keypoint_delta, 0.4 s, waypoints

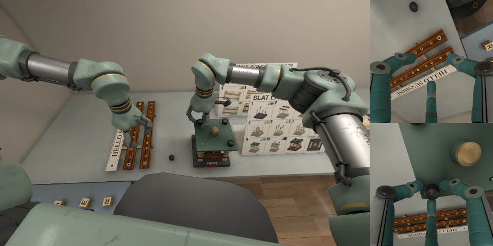R 68 452 383, 1 100 0, -62 0 -78, 35, tips 0 -25 146, 22 13 146, -22 13 146. L -186 431 289, 0 100 -1, 5 -1 -100, 62, tips 0 39 147, 34 -19 147, -34 -19 146. Base. Head 8 50. Camera 1429, 0 77 63, 100 0 0

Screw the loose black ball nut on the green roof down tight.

R500500500444500511557499487t500499500i499500500m500500500 L500500500500500504500500495t500500500i500500500m500500501
